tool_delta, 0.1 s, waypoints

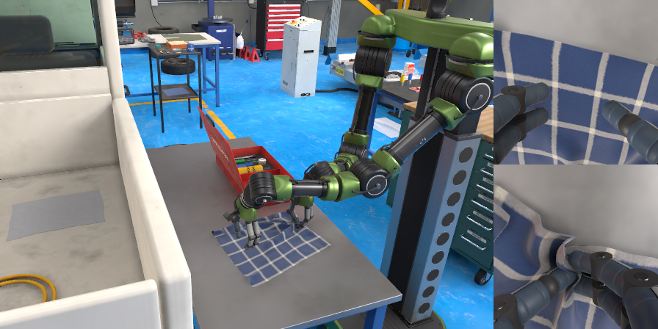R 210 863 1287, 0 100 0, 82 0 -58, 0, tips 0 -8 144, 12 2 146, -12 3 146. L 9 813 1116, -3 100 -1, -58 -1 81, 45, tips 0 32 145, 12 -30 146, -12 -30 146. Base. Camera 1703, 1 44 90, 100 -2 0

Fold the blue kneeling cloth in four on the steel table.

R500500500500500500501t500525485i500482490m500479489 L492505500501496500501t500500500i500500500m500499500 B500501500
